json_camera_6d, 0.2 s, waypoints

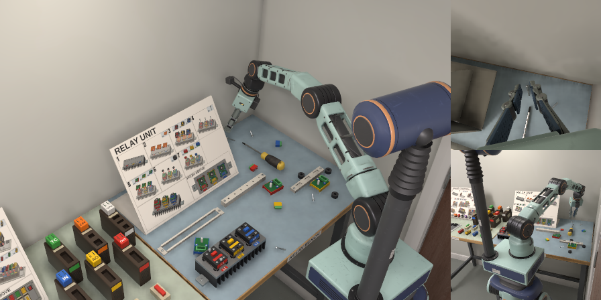R 18 -94 2115, -36 63 69, 31 -61 73, 22. Base. Camera 1382, 4 -76 -65
{"arm": {"position": [0.018, -0.094, 2.115], "rotation": [-0.878, -0.479, -0.021, 0.315, -0.609, 0.728], "gripper": 0.022}, "base": [0.000, 0.000, 0.000]}

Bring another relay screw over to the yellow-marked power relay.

{"arm": {"position": [0.017, -0.086, 2.121], "rotation": [-0.878, -0.478, -0.021, 0.316, -0.611, 0.726], "gripper": 0.022}, "base": [0.000, 0.000, 0.000]}
